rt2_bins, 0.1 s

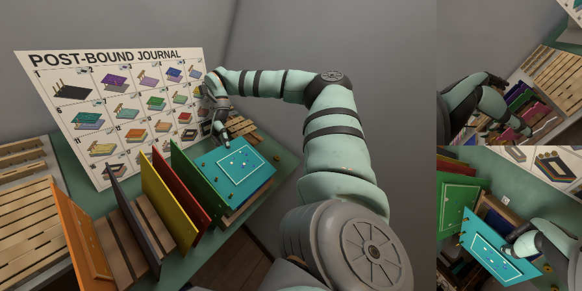R 393 -350 101, -96 28 -8, 12 14 -98, 0, tips 14 36 104, 17 47 106, 4 45 105. L 430 270 233, 0 0 -100, -100 0 0, 81, tips 13 10 103, 18 -89 104, 3 -90 105. Base. Head -44 32. Camera 223 -63 411, 41 -59 -69, -66 -72 22

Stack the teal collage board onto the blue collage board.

0 128 128 125 128 128 128 255 128 128 128 128 128 128 128 128 128 128 128 128 128 128 128 0 128 128 128 128 128 128 128 128 128 128 128 128 128 128
